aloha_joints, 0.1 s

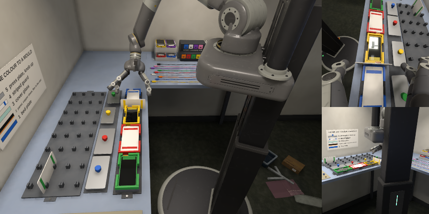R joints 35 68 10 90 5 63 -88, 511 -85 102, -17 61 -77, 92 38 9, 147, tips 0 -87 176, 30 121 160, 0 84 178, -30 123 159. Torso joints 989. Base. Camera 82 784 712, 24 -77 -59, -95 -32 4
[0.604, 1.182, 0.172, 1.574, 0.094, 1.095, -1.534, 0.97, 0.000, -0.087, 0.176, 0.030, 0.121, 0.160, 0.000, 0.084, 0.178, -0.030, 0.123, 0.159, 0.989, 0.000, 0.000, 0.000]

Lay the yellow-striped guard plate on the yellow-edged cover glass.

[0.604, 1.182, 0.172, 1.574, 0.094, 1.096, -1.534, 1.00, 0.000, -0.093, 0.176, 0.030, 0.100, 0.174, 0.000, 0.090, 0.178, -0.030, 0.099, 0.175, 0.989, 0.000, 0.000, 0.000]
